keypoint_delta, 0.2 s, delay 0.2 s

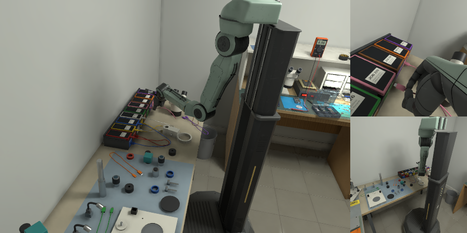R -85 921 1621, -27 96 6, 21 0 98, 0, tips 22 45 129, 25 63 131, 8 53 80, -14 50 72. Base. Camera 1745, 3 52 86, 100 -6 0

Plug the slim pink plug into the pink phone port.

R490500499499500502500500501t501505498i501494497m500501497r500501497 B500500500
